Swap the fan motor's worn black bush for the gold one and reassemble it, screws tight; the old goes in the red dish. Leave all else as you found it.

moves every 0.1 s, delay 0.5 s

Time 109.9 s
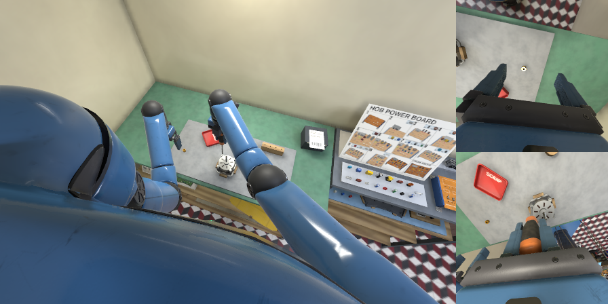C561 R493674365500600500583500444030e524612292 L430690369500600500406500533094e450649293 E525560

R499499499500557500500
R499499499500557500500
R498499499500557500500
R498500500500557499500
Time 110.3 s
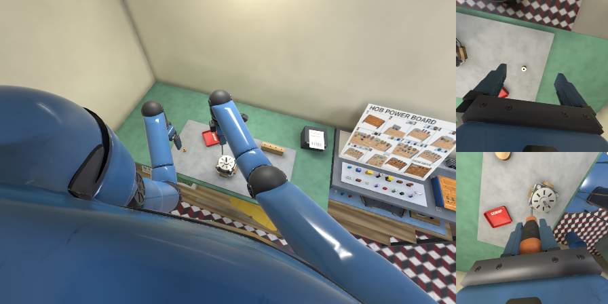C561 R493674365500600500512500401030e524613292 L430690369500600500406500533094e450649294 E525560

R499500501500557499500
R499499501501556500500
R500499500501557500500
R500500500500557500500
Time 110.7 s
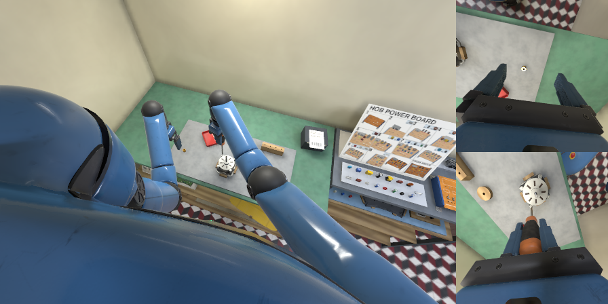C561 R493674365500600500432500427030e524613291 L430690369500600500406500533094e450649294 E525560

R500499501500557500500
R500499501500557500500
R500500501501557500500
R501500501501557500500
